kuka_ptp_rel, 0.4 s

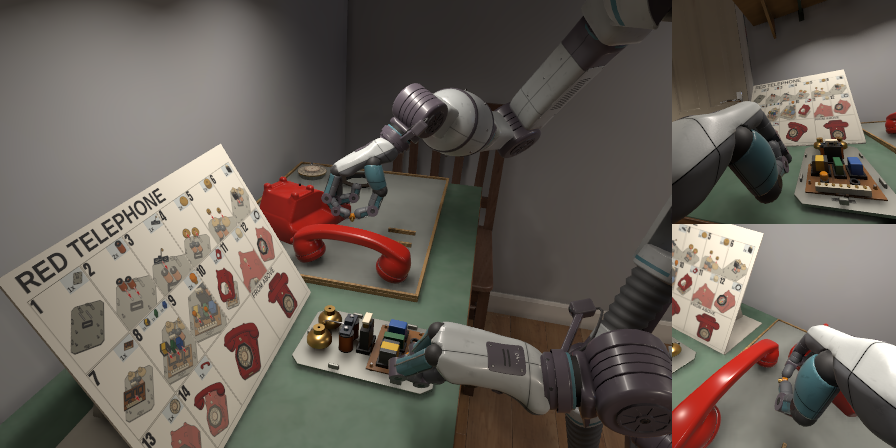R joints 14 39 -9 125 17 -74 62, 590 -300 75, 16 26 -95, 89 -46 2, 0, tips 24 43 133, 27 70 135, 9 55 84. L joints 23 36 -27 106 46 -15 15, 676 107 55, 40 -60 -70, -81 12 -57, 0, tips 29 -54 100, 26 -59 153, 8 -54 93. Torso joints 523. Base. Camera 924 523 503, -31 -84 -44, -94 34 1

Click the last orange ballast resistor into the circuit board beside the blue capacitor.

R: PTP_REL {A1 12.15, A2 1.64, A3 -12.51, A4 1.80, A5 2.65, A6 -6.39, A7 -14.40}
R: SET_thumb({thumb_x 1.3, thumb_y 2.5, thumb_z -0.8})
R: SET_index({index_x -0.6, index_y -1.1, index_z -0.9})
R: SET_middle({middle_x 0.0, middle_y 0.5, middle_z -2.5})
L: PTP_REL {A1 -0.09, A2 -0.04, A3 0.10, A4 0.13, A5 -0.11, A6 -0.08, A7 0.02}
